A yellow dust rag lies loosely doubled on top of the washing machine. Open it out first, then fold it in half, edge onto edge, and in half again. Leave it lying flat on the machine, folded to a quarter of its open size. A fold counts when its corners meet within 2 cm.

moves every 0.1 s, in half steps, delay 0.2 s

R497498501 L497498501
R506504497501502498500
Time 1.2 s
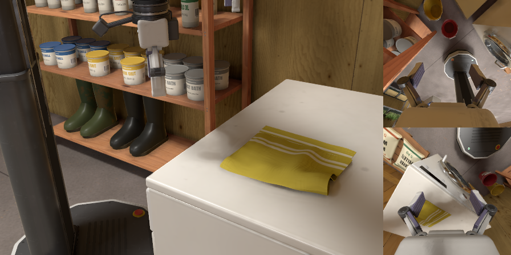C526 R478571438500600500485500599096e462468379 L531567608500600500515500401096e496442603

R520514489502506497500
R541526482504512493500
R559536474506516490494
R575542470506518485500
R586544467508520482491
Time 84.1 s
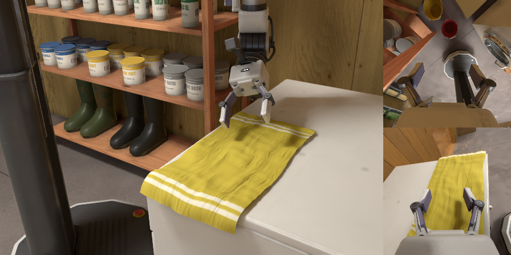C526 R517587429484540410411533530071e520487478 L531567608500600500515500401096e496442602

R429492436486474476500
R425492434491472476497
R422490432494472474500
R421490429496472470500
R415494428500476468500
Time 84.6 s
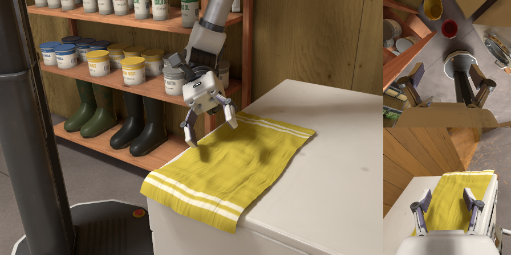C526 R499585413513529405416553505068e519496466 L531567608500600500515500401096e496442602

R414502429505480468500
R420510438508486466500
R431518448511488465500
R445528459514490464500
R459534467516492465500
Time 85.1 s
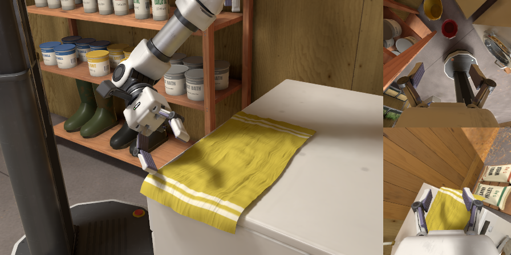C526 R480587397536526410434575495068e510513443 L531567607500600500515500401096e496442602

R476534474516492465500
R487534479514492464500
R494532483511490465500
R499528486508488466500
R501524487508488466500
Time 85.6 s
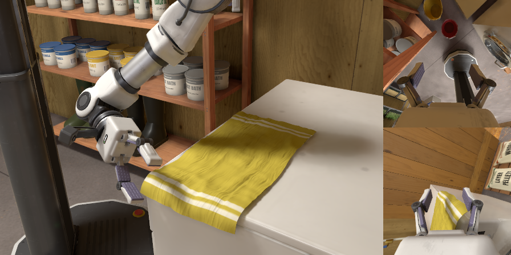C526 R474596390552521417463593500068e500527437 L531567607500600500515500401096e496442602

R502522489507486467497
R502520492506484469500
R504520493507484472500
R522516501507482481500
R542510508507482488500
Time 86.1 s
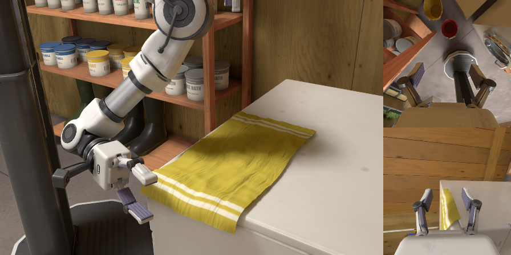C526 R475601387565510425488599502065e491538436 L531567607500600500515500401096e496442602

R547504511507486495500
R539502509507490500500
R521500508503494502500
R507498504
hold
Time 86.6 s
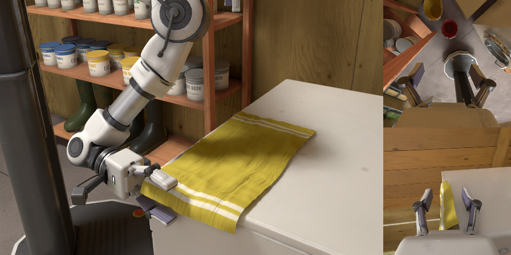C526 R485603388573510432492600506065e491536434 L531567607500600500515500401096e496442602

hold
hold
R495496504500500500479
R493494505500500500460
R491492504500500500460
R494492503500502500460
